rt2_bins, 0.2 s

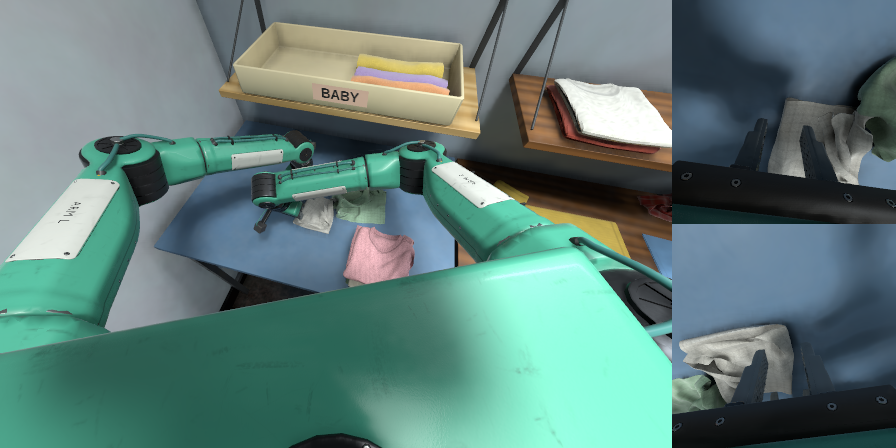R 550 51 44, 24 -20 -95, 52 85 -5, 36. L 632 -7 38, -2 -4 -100, -60 -80 4, 36. Base. Camera 122 -12 686, 49 -9 -87, -18 -98 0

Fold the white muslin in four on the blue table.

0 128 128 126 128 128 128 171 128 128 126 128 128 128 171 128 128 128
